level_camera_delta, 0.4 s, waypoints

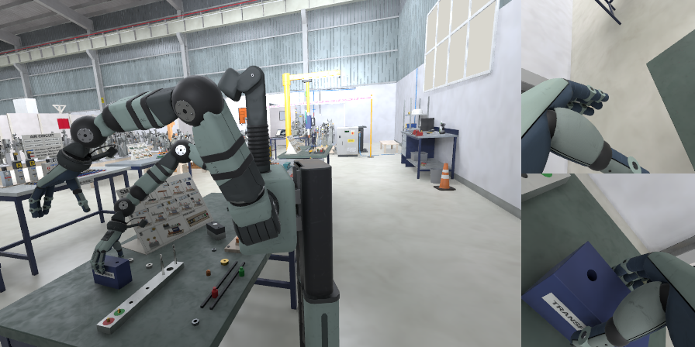R -538 455 852, 0 100 0, -39 0 -92, 62, tips 12 1 105, 18 76 106, 3 75 105, -10 74 102. L -472 178 611, 0 100 0, 100 0 3, 81, tips 13 10 103, 18 -89 104, 3 -89 105, -11 -90 102. Base. Camera 518, -1 19 98, 100 6 0

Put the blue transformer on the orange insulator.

R500500500500500500492t500503500i500493500m500498500r499498500 L500500500 B500500500
